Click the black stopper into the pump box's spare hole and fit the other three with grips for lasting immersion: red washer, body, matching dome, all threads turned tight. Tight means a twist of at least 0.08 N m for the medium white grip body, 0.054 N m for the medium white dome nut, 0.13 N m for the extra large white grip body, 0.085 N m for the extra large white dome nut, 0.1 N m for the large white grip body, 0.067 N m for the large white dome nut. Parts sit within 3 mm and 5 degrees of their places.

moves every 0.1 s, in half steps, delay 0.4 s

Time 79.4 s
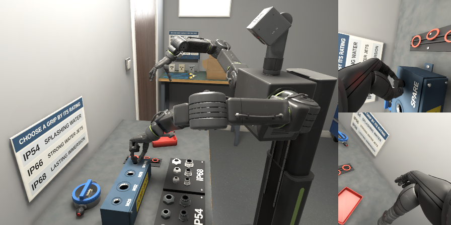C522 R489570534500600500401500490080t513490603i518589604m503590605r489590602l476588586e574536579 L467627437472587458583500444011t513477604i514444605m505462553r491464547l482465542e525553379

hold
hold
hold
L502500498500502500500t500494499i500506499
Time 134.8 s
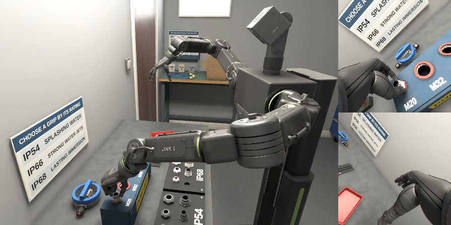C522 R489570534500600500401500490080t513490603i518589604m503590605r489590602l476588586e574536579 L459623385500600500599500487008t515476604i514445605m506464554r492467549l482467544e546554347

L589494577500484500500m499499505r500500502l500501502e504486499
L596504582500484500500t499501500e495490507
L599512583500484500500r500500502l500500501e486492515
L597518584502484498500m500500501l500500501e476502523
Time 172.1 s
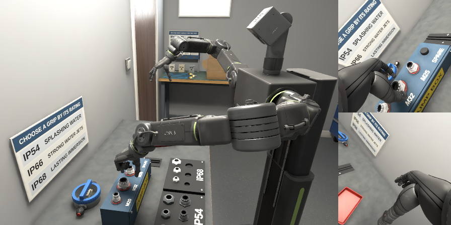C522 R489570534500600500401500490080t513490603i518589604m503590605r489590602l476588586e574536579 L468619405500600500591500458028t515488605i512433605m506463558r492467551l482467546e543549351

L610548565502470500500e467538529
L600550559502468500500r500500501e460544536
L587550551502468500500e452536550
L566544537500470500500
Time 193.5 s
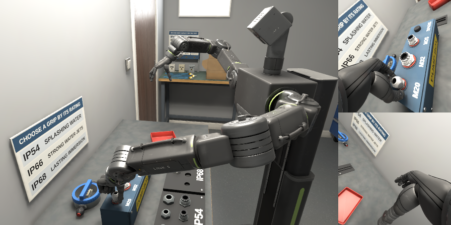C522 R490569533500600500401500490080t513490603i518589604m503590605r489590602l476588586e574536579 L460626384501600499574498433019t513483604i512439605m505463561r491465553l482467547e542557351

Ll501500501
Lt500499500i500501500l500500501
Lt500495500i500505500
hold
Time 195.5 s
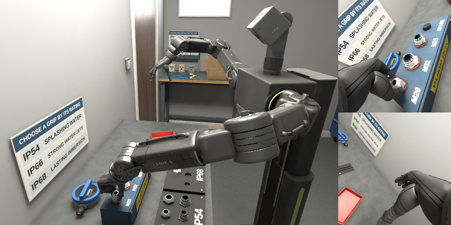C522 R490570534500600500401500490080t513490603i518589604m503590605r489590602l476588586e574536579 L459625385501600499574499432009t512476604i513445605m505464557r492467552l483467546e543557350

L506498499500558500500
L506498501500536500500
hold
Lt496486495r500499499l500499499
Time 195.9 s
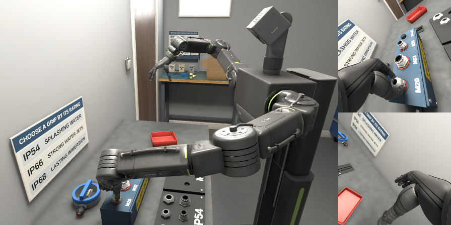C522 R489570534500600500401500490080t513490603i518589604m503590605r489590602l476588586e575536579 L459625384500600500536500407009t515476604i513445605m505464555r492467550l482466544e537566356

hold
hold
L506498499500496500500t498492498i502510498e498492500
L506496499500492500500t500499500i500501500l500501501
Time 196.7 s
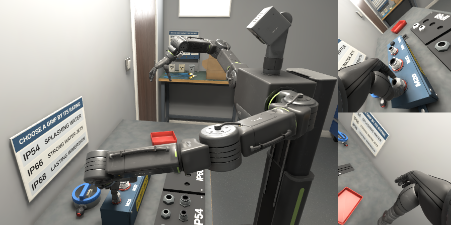C522 R489570534500600500401500490080t513490603i518589604m503590605r489590602l476588586e575536579 L459625384500600500512500401010t515476604i512444605m505463553r492465548l482465543e532568363

L533474535500456500500t498509500i500492500m500501504r500500503l501501503
L551480558500454500500t498509500i500492500m500501506e553450444
L572490580500454500500m500501507r500501503
L585502596502454500500m500500505r500500502
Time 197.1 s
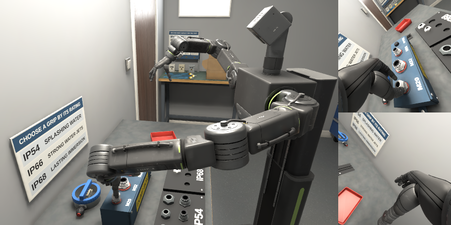C522 R489570534500600500401500490080t513490603i518589604m503590605r489590602l476588586e575536579 L460621385500600500521500402012t516478604i512443606m505463553r492466549l481466544e535564359

L590512603502454500500t499501500m500500504r500500502l500500501
L593520605502454500500r500500502l500500501e511442504
L592526603502454500500l500500501e497458515
L590530601504456499500r500500502l500500501e483488519
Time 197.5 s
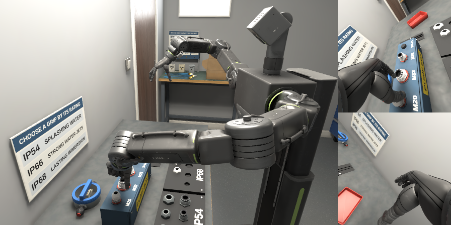C522 R489570534500600500401500490080t513490603i518589604m503590605r489590602l476588586e575536579 L469618395500600499550499413025t514487604i512434606m505464559r492467552l482467547e546553347

L588534602504456499500l500500501e471520522
L586536600504454501500l500500501e459546530
L581538599502452502500l500500501
L579538597503450504500l500500501
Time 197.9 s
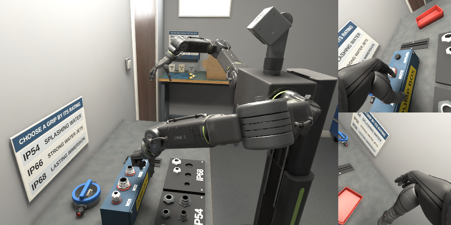C522 R490570534500600500401500490080t513490603i518589604m503590605r489590602l476588586e574536579 L482621411500600498569498428026t513487604i512434606m505464562r492467554l482467548e547546348

L571538587502452502500
L560536572502452502500l501500501
L541528547502452502500e454546570
L525520526502454502500e463514566
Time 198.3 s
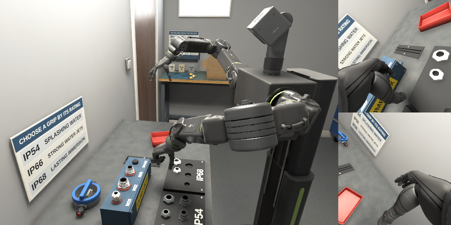C522 R490570534500600500401500490080t513490603i518589604m503590605r489590602l476588586e574536579 L499628431501600499588499452026t513487604i512434606m505464562r492466555l482467549e538554356

L512512508500468502500e476496547
L504504501500482500500e488492523
L502500498500494500500
hold
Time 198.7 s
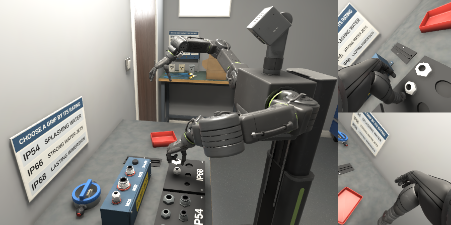C522 R489570534500600500401500490080t513490603i518589604m503590605r489590602l476588586e574536579 L508634442500600500597500476026t513487604i512434606m505464562r492466555l482467550e531562366

hold
L502514498t500498500i501502500e496494511
L502530498t500495500i501506499e491490520
L502538498t500498500i500502500
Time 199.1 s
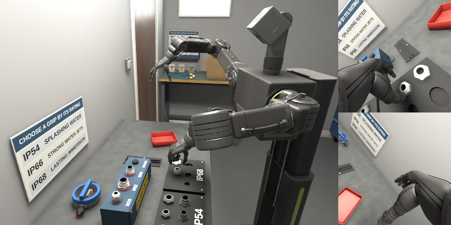C522 R489570534500600500401500490080t513490603i518589604m503590605r489590602l476588586e574536579 L509635444500600500600500491026t513487604i512434606m505464562r492466555l483467550e528562371

L504538497
L504532497
L504526497
L502514498
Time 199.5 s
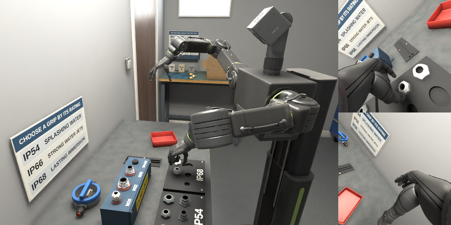C522 R489570534500600500401500490080t513490603i518589604m503590605r489590602l476588586e574536579 L509639444500600500600500491022t513485604i513437605m505464562r492466555l483467550e527561374

hold
hold
hold
Lt500498500i500504500
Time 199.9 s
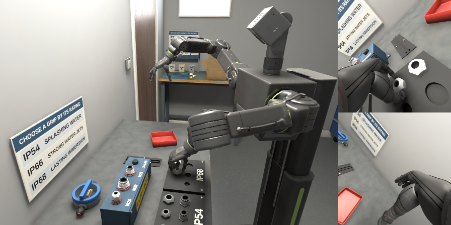C522 R489570534500600500401500490080t513490603i518589604m503590605r489590602l476588586e574536579 L509644444500600500600500491022t513485604i513436606m505464562r492466555l483467550e526564374

Lt500496500i500506500
Li500506500
Lt500496500i500506500
Lt499496500i500507500
Lt500497500i501505499
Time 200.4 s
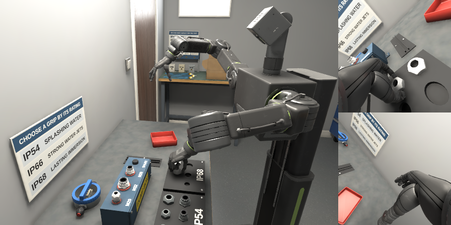C522 R489570534500600500401500490080t513490603i518589604m503590605r489590602l476588586e574536579 L509645443500600500600500491022t513485604i512437606m505464562r492466555l483467550e526565374

Lt500492498i501508497m500500498r500500499l500500499
Lt501487497i502512496m500500497r500500497l500500498
L502498498
L499486496500494500500t501487497m500500497l501500498
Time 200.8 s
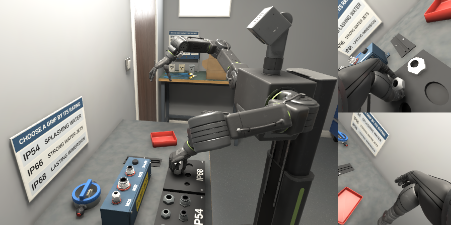C522 R489570534500600500401500490080t513490603i518589604m503590605r489590602l476588586e574536579 L509645443500600500600500491016t513482605i512443606m505464562r492466555l483467550e526565374

L495472493500486500500m500500497r500500498l501500498
L475452484500478500500r500500498e499448506
L452436472498474500500e504428499
L428426461498472500500i501512497m500500497r500500498l500500498e512422488
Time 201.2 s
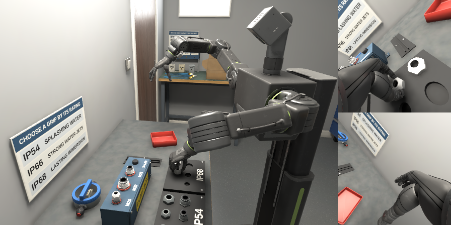C522 R489570534500600500401500490080t513490603i518589604m503590605r489590602l476588586e574536579 L509645443500600500600500491015t513481604i513444605m506464560r492466553l482467548e526565374

L412426451500472500500e518438478
L402428445500472500500e520450476
L400432443500470500500i502513497m500499498r500499498l500499498e517462481
L396438442500470502500e512472488
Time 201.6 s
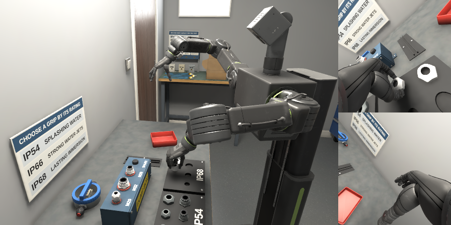C522 R489570534500600500401500490080t513490603i518589604m503590605r489590602l476588586e574536579 L505638441500600500600500502015t513481604i513443605m506464557r492467551l483467546e526558374

L396444442500470502500e506482497
L400456443498472502500e499490506
L411470447498472500500r499499499l500499499e494498513
L434488461498472502500
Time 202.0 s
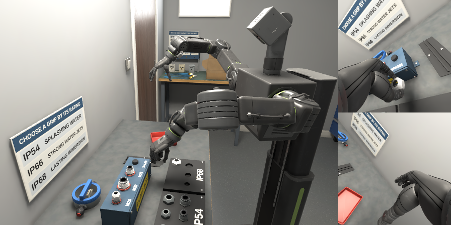C522 R489570534500600500401500490080t513490603i518589604m503590605r489590602l476588586e574536579 L486624431501600500598499521015t513481604i512443605m506463554r492466549l482466544e530547370

L459500475500470502500
L481510487500470502500
L493512493498472502500e487504529
Le490498524
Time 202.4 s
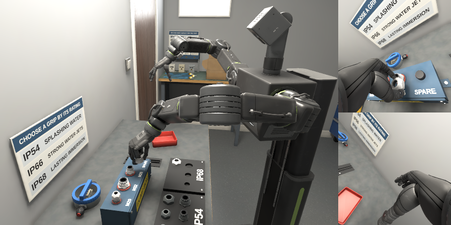C522 R489570534500600500401500490080t513490603i518589604m503590605r489590602l476588586e574536579 L471617423501600500593499536015t513481604i512443606m506463553r492466548l482466543e530545371

L502504498498490500500
L502500498
hold
hold
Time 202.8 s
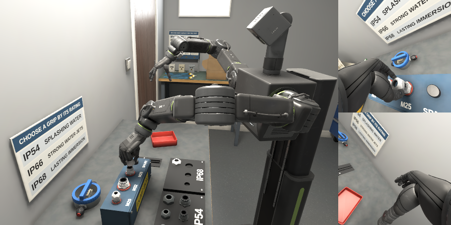C522 R489570534500600500401500490080t513490603i518589604m503590605r489590602l476588586e575536579 L465619420500600500585500553015t513481604i512443606m506463553r491465547l482465543e528547376

L502506498
L502512498502502502500
L502518498
L502520498
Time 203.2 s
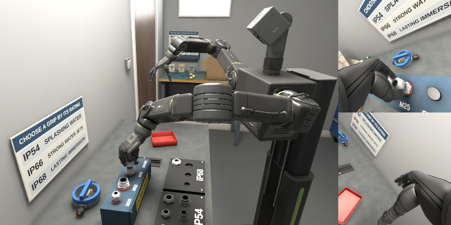C522 R489570534500600500401500490080t513490603i518589604m503590605r489590602l476588586e574536579 L464619419500600499583500556015t513481604i512443606m506463553r491465547l482465543e527547376

L502520498
L502516498500506500500
L502510498500546500500e511498473
L502504498500590500500e526494444
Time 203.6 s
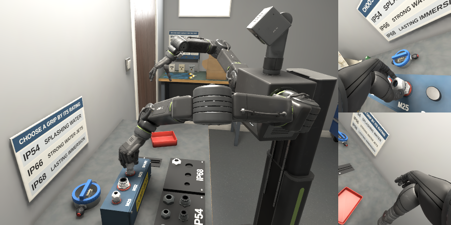C522 R489570534500600500401500490080t513490603i518589604m503590605r489590602l476588586e574536579 L464621419500600500583500555015t513481604i512443606m506463553r491465547l482465543e527548376

L504502497500622500500
L504502497500626500500
L504500497502590502500e525502457
L502500498503548504500
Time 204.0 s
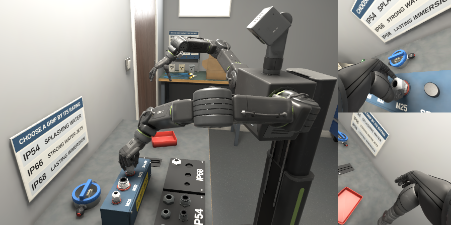C522 R489570534500600500401500490080t513490603i518589604m503590605r489590602l476588586e574536579 L464624419500600500591500542015t513481604i512444606m506463553r491465547l482465543e527549375

hold
hold
hold
L502502498500502498500t500491498i501509497r500499500
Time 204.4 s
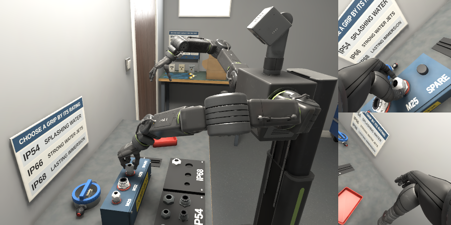C522 R489570534500600500401500490080t513490603i518589604m503590605r489590602l476588586e574536579 L464624419500600500597500478015t514481604i512444606m506463553r491465547l482465543e534548363

L504502497500504498500t500497499i501503499
L514502497t500501500i500499500r500501500
L526502499t500501500i500499500r500501500
L534502508t500503500i500499500
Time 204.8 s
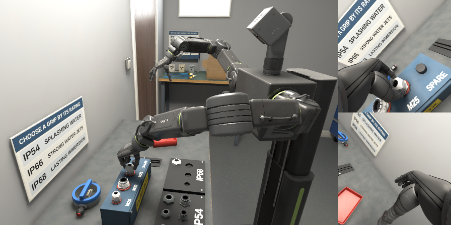C522 R490570534500600500401500490080t513490603i518589604m503590605r489590602l476588586e574536579 L464624419499600500597501476015t514481604i512444605m506463553r491465547l482465543e534548363

L537502513t500503500i501502500
L541502511t500506500i501500499m500500501r500500501l500500501
L545502500t499504500m500501505r500500503l500501503
L541502482t499502500i500504499m500500505r500499504l500502505
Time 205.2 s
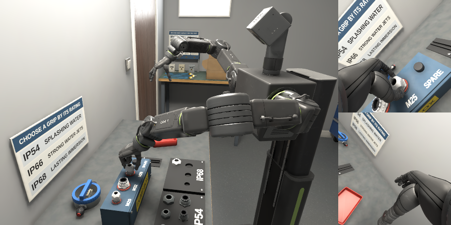C522 R489570534500600500401500490080t513490603i518589604m503590605r489590602l476588586e574536579 L467624420500600500597500474021t514482604i511435606m506463553r492465547l482465542e535548361

L532502466i500506499m500500505r500501505l500501503e522492474
L514500453i499506499m500500505r500500503e522496474
L496500448l500500501e520506474
L474502456r500500502e507522484
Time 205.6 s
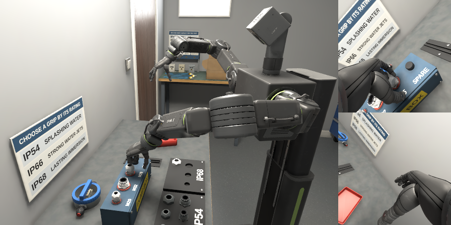C522 R490570534500600500401500490080t513490603i518589604m503590605r489590602l476588586e575536579 L472624422500600500596500473027t513487604i513431605m506463556r492466549l482466544e536548360

L458502473i498496501r500501502l500500501
L455502498i498494501r500501502l500500501
L463500521i499493501r500500502l500500501
L481498538i499494501l501501502
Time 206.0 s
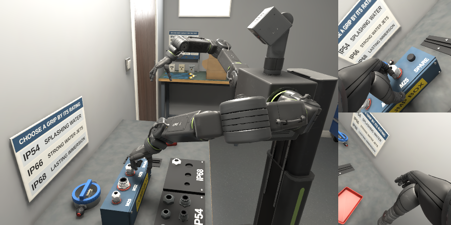C522 R490569534500600500401500490080t513490603i518589604m503590605r489590602l476588586e574536579 L475624415500600500596500474022t513487604i514441604m506464561r492466553l482467547e540548355

L499498541
L515498538i501499501l501500501
L526498530l500500501
L535498516i502504500
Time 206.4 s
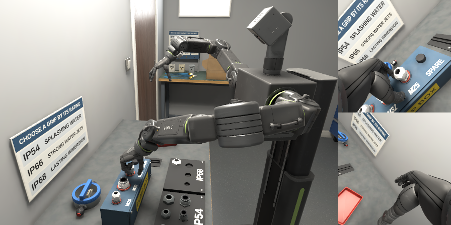C522 R489570534500600500401500490080t513490603i518589604m503590605r489590602l476588586e574536579 L467625415500600500597500474024t513486604i512436605m506463562r492466555l481467548e538551357

L541500501i501506500
L539500483i501507499e518496476
L533500468i500508499e522494474
L514500453i499508499e524492473
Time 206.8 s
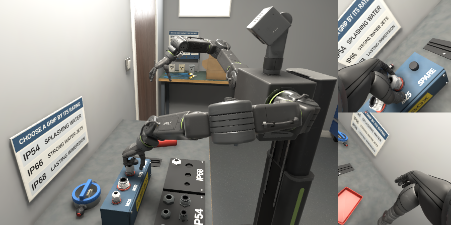C522 R489570534500600500401500490080t513490603i518589604m503590605r489590602l476588586e574536579 L469624421500600500597500474028t513487604i512429606m506463562r492466556l482467550e535551360

L494500448
L474500456i498500500
L460500473i498497500
L457500500i498495500
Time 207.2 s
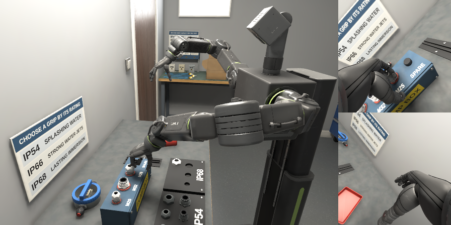C522 R490570534500600500401500490080t513490603i518589604m503590605r489590602l476588586e574536579 L475624418500600500596500473023t513487604i514439605m506463562r492466556l482467550e539550355

L463500521i499495500
L480498536i500494501
L497498541
L515498538i501498500
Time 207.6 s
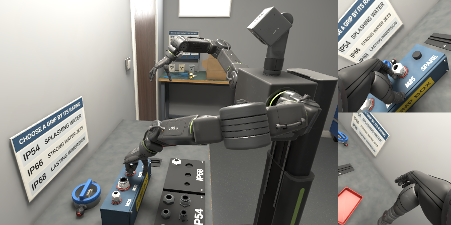C522 R489570533500600500401500490080t513490603i518589604m503590605r489590602l476588586e574536579 L470625413500600500597500474022t513486604i512440605m506463562r492466556l482467550e539550355

L528498531
L538500517i502504500
L541500503i501506500e510492488
L539500483i501508500
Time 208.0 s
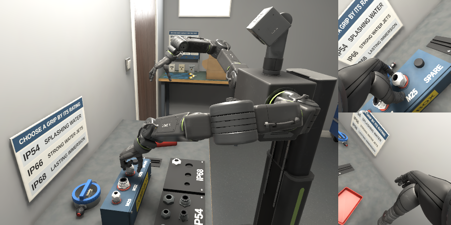C522 R489570534500600500401500490080t513490603i518589604m503590605r489590602l476588586e574536579 L467625418500600500597500474026t513486604i511431605m506463562r492466556l482467550e536551359

L533500468i500508500
L516500452i499507500
L498500445i499503500
L475500454i498500500
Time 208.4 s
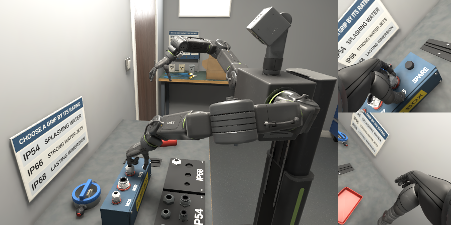C522 R489570534500600500401500490080t513490603i518589604m503590605r489590602l476588586e575536579 L473624421500600500596500474027t513487604i514431605m506463562r492466556l482467550e537550358

L458500471i498498500
L455500500i499497500
L462498523i500497500
L481498538e472500536
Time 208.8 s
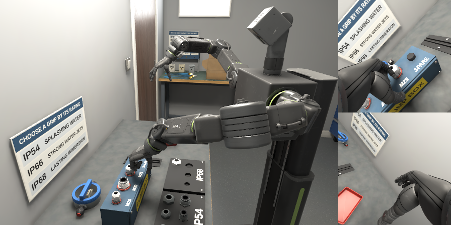C522 R490569533500600500401500490080t513490603i518589604m503590605r489590602l476588586e574536579 L474625413500600500597500474023t513487604i513439605m506463562r492466556l482467550e540550354

L499498541i500498500e481494528
L517498538
L528500531i501502500
L538500519
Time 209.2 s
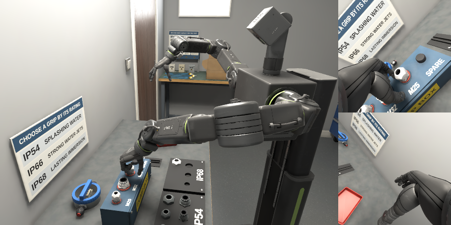C522 R489570534500600500401500490080t513490603i518589604m503590605r489590602l476588586e574536579 L467625414500600500597500474024t513486604i512436605m506463562r492466556l482467550e538551357

L546500508i502508500
L545500504i502512500
L534498506i501511499
L498500513i500512499
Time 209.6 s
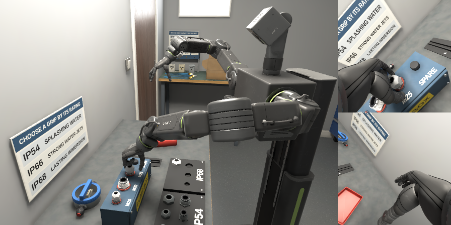C522 R489570534500600500401500490080t513490603i518589604m503590605r489590602l476588586e575536579 L469625421500600500597500474029t513486604i511426605m506463562r492466556l482467550e535550360

L460500516500498500500i499501500
L442502494500484500500i499497501e476502535
L446502469500464500500
L465500466500430500500i500497500
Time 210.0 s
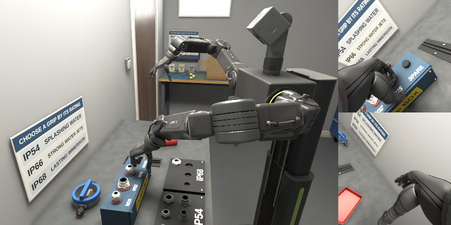C522 R490569534500600500401500490080t513490603i518589604m503590605r489590602l476588586e575536579 L474625423500600500597500474023t513487604i514439605m506463562r492466556l482467550e536550359

L486498478500400502500e472504548
L499498492500380502500e461502574
L502498498498380502500e460492591
L502498500498414502500
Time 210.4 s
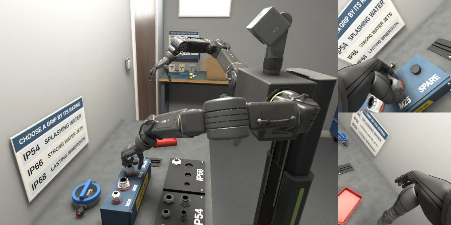C522 R489570534500600500401500490080t513490603i518589604m503590605r489590602l476588586e574536579 L466625421501600500599499487024t513486604i513436606m506463562r492466556l482467550e533551363

hold
L504498497498484500500
L506498497
hold
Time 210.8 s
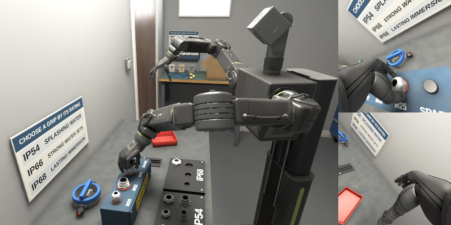C522 R489570534500600500401500490080t513490603i518589604m503590605r489590602l476588586e574536579 L464625419500600501583499556025t513486604i513435605m506463562r492466556l482467550e527550376

hold
Lt500498500i500503500
Lt500495500i500505500
hold
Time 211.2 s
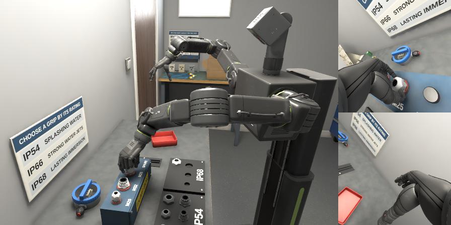C522 R490570534500600500401500490080t513490603i518589604m503590605r489590602l476588586e574536579 L465625419500600500578500562025t513486604i513435605m506463562r492466556l482467550e526550378

Lt500496500i500505500
Lt500497500i500505500
Lt500497500i500505500
Lt500497500i500499500
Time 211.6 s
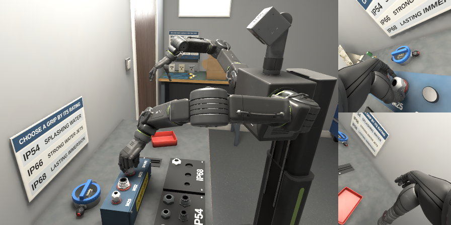C522 R489570534500600500401500490080t513490603i518589604m503590605r489590602l476588586e574536579 L464625420500600500579500562019t513483604i513439605m506463562r492466556l482467550e526550378

Li500505499
Lt501491498i502512497m500500499r500500498l500499498
Lt501485496i502519495m500500497l501500498
L502500498500504500500t501484495i502519494r500500497
L502498498500526500500t501483495i502519494m500500497l501500498e507492484
L504498497500550500500m500500497r500500498
L504498497500568502500r500500498l500500498
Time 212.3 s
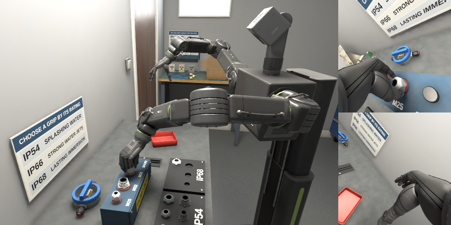C522 R489570534500600500401500490080t513490603i518589604m503590605r489590602l476588586e574536579 L464625419500600500579500562014t513480604i513442605m506463561r492466554l482467549e526550378

L504498497500574502500m500500497r500500498l500500498
L502498500500576500500e524496453
L502498500502572500500t497483495m500500498r500500498l500500498
L502498500502550500500
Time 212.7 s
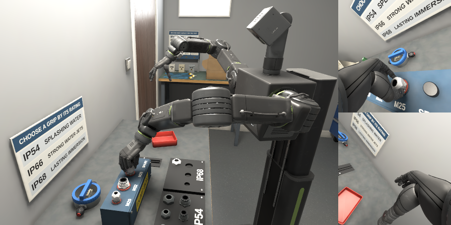C522 R489570534500600500401500490080t513490603i518589604m503590605r489590602l476588586e574536579 L464625419500600500591500541014t515480604i512442605m506463557r492466552l483467547e528549374

L504498499502526502500t494483495i503519494m500499498r500500498l500499498
hold
hold
L502498500500498500500t492483495r500499499l500499499
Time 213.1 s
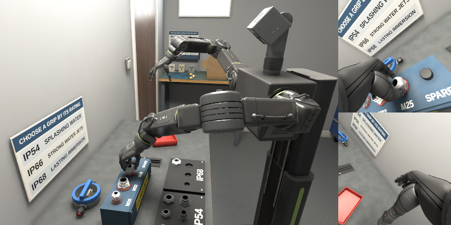C522 R489570534500600500401500490080t513490603i518589604m503590605r489590602l476588586e574536579 L464625419500600500600500501014t517480604i512442605m506463555r492466550l482467545e532549366

hold
hold
Lt491483495r499499499
L502498500500502500500
